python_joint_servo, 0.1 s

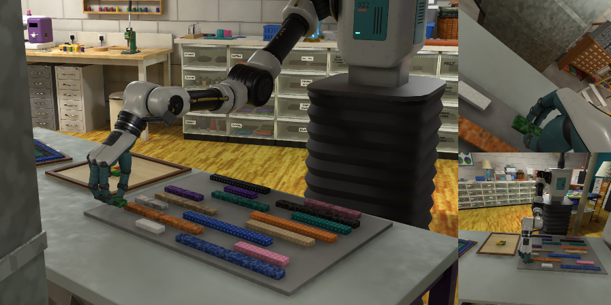R joints 46 10 50 5 -57 3, 672 -344 891, 2 0 -100, 99 -16 3, 18, tips 15 30 124, 24 62 126, 6 63 125, -10 40 60, -21 40 54. Torso joints 399. Base. Camera 1543 470 1316, -82 -50 -27, -52 86 0
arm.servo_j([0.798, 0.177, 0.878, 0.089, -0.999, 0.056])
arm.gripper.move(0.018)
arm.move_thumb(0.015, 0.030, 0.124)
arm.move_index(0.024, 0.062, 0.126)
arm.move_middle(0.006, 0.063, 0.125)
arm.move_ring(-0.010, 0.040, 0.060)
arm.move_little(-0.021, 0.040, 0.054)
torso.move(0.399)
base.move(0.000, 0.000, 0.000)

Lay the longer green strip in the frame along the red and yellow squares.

arm.servo_j([0.688, 0.232, 1.080, 0.147, -1.083, 0.055])
arm.gripper.move(0.003)
arm.move_thumb(0.016, 0.038, 0.122)
arm.move_index(0.023, 0.057, 0.124)
arm.move_middle(0.006, 0.060, 0.124)
arm.move_ring(-0.010, 0.041, 0.058)
